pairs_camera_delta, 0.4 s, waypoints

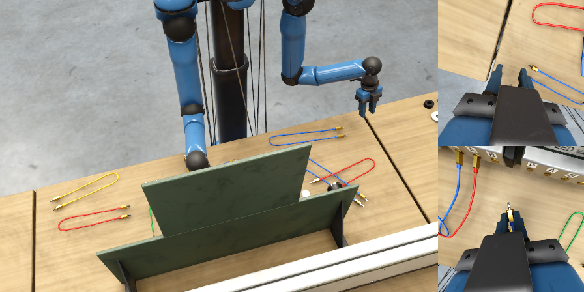R -17 217 1491, 27 74 61, -78 54 -31, 15. L 627 -144 1693, 16 74 65, -91 37 -19, 37. Base. Camera 1473, -6 -57 -82

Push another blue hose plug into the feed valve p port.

R: position x=+1 y=+35 z=+18 rotation rx=+0.5 ry=+13.1 rz=+18.6 grip=-15 | L: position x=+0 y=-1 z=+1 rotation rx=-0.1 ry=+0.0 rz=+0.0 | base forward=+0 left=+0 turn_left=+0.0
